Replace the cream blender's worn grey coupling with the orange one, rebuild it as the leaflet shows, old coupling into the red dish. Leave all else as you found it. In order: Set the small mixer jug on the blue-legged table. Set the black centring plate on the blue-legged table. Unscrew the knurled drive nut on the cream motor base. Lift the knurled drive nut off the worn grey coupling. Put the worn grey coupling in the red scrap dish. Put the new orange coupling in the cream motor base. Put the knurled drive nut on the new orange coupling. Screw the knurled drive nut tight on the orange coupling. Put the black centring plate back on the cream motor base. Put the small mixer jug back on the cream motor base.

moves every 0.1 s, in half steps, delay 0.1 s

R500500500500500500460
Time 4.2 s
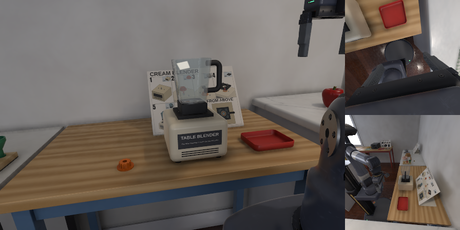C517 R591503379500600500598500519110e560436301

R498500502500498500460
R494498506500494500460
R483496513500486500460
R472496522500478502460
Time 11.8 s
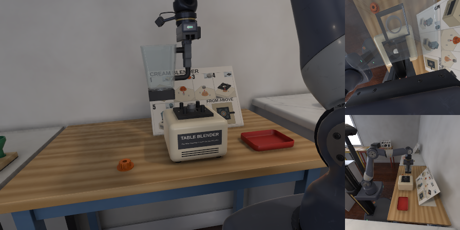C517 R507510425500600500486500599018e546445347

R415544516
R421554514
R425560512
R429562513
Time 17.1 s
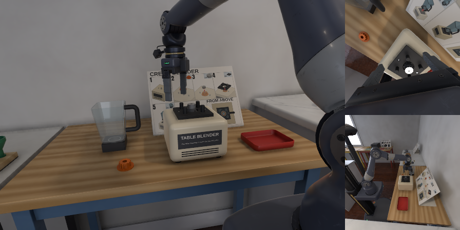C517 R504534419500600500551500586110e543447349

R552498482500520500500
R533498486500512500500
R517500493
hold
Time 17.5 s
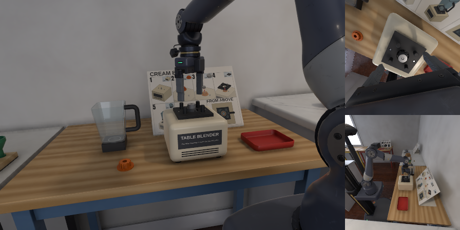C517 R512534417499600500560500580110e547444345

hold
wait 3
R500500500
hold
hold
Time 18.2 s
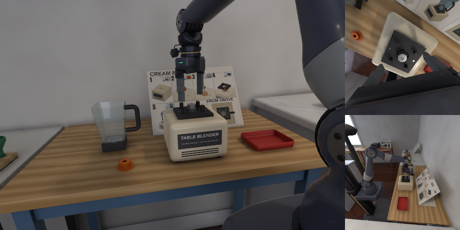C517 R512534417500600500559500580110e547444345

hold
R502508498
R502520498
R502534498
R502540498
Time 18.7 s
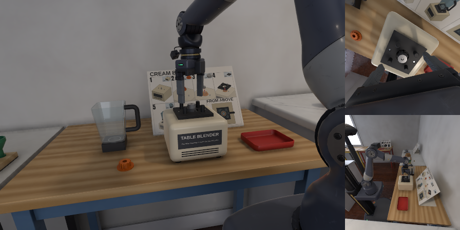C517 R512536417500600500559500580110e546445346

R502536498
R502526498
R502512498
hold
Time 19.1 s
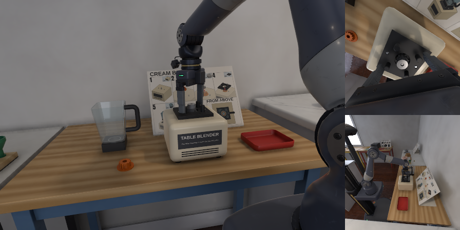C517 R512545416500600500559500580110e545446348

hold
R502498500500500500460
R502500500500500500460
R502500498500500500460
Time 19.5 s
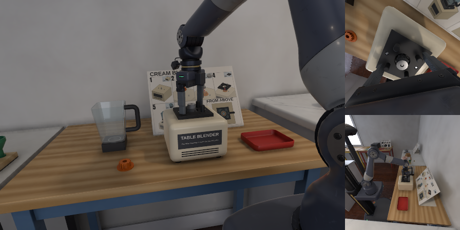C517 R512545417500600500559500580098e545446349

R502498498500500500460
R502496498500500500490
R500486498500500500490
R500474500500500500490
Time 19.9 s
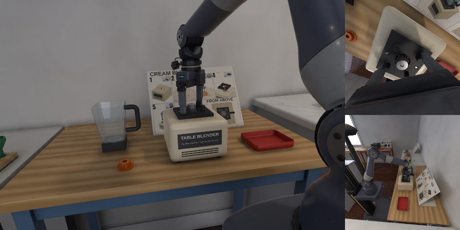C517 R512544417500600500559500580098e545446348

R502458500
R502444498
R498444496
R490452495
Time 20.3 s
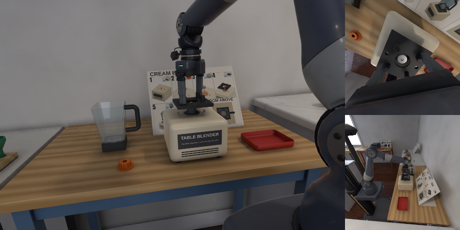C517 R512533416500600500559500580098e547444345

R469470488
R445486480
R424496472
R410498469
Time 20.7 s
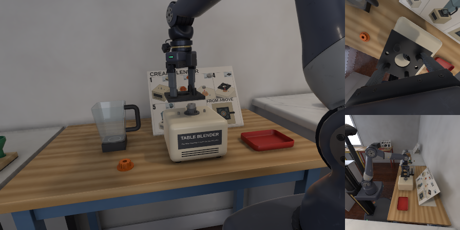C517 R501530412500600500560500580098e543444343

R402496467
R404496467
R404498467
R402498467
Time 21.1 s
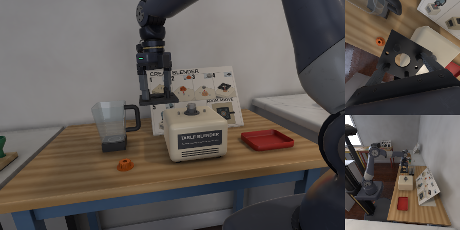C517 R478529405500600500560500580098e533447343

R404498467
R406504467
R410522467
R416540470
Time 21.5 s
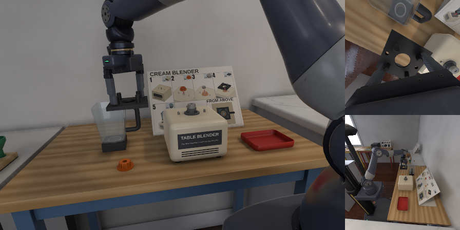C517 R460531398500600500560500580098e525452344

R428558475
R435574479
R441578480
R443580480
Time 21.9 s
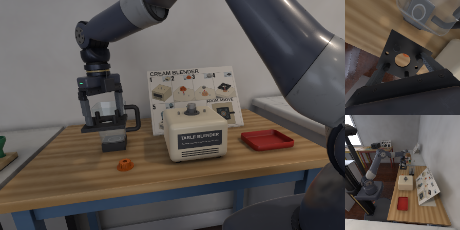C517 R443545392500600500559500580098e512460346

R443578480
R445580480
R449572482500500500500
R457562485
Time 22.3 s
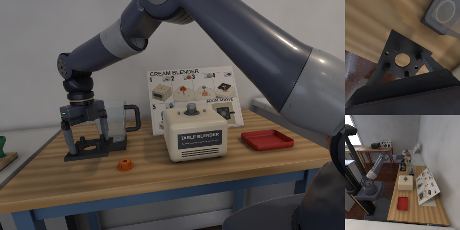C517 R429565387501600500560500580098e498475348

R469544488
R483526493
R494508496
R500500498
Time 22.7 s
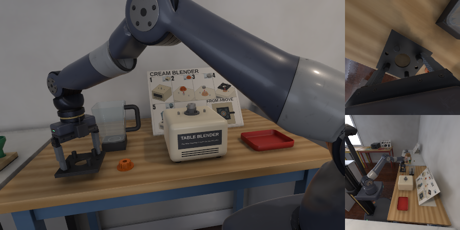C517 R424572385500600500560500580098e494481348

hold
R502498498
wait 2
R502504500
R502510500
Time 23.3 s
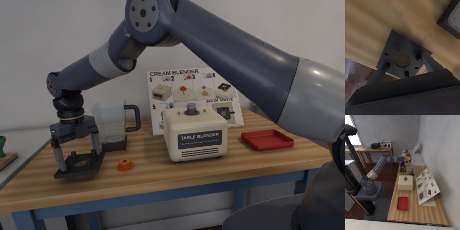C517 R424573385500600500560500580098e494482348

R502518498
R502520498
R502518498
R502514500500500500512
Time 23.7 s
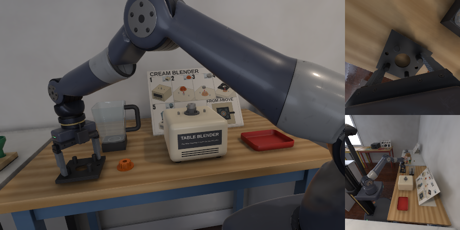C517 R424578385500600500560500580098e493484348

hold
hold
hold
hold
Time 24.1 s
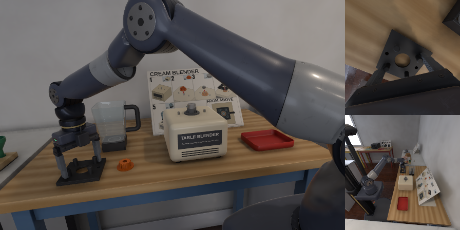C517 R424579385500600500560500580102e492485349

R502498498
hold
hold
R502484498
R504468498500502500500
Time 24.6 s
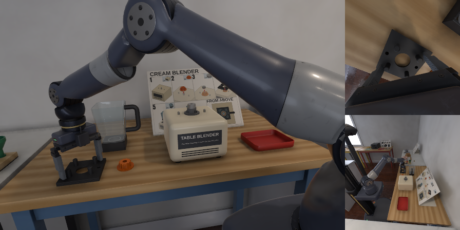C517 R424579385501600500560500580110e493484348

R508440501500510502500
R518418505500518502460
R543412513500526500460
R567422521500530498460
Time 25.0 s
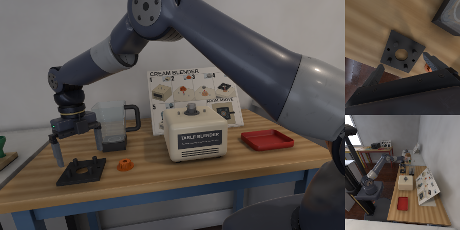C517 R427564386499600500567501574103e499474347

R584432524500532498460
R592440527500532500460
R598448529500534500460
R598456529500532500500
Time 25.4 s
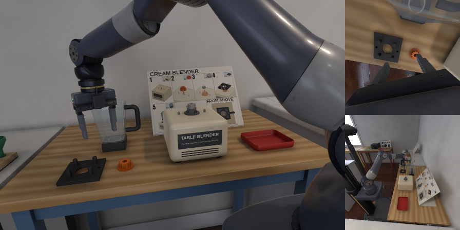C517 R445550393500600500583500556067e513460347

R600458532500532500500
R600458532500532498500
R600458532500532498500
R600460532500532500500
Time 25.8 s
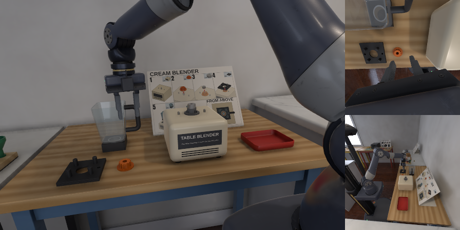C517 R464542399500600500593500536040e524453346

R600464532500532500500
R602468532500532498500
R606476534500532498500
R606486534500532498500
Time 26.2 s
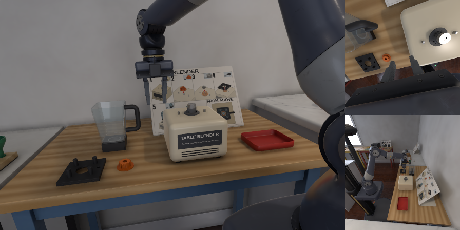C517 R489534408500600500600500509040e539446344

R598496531500530500500
R586504527500526500500
R565510519500520498500
R537510511500512498500
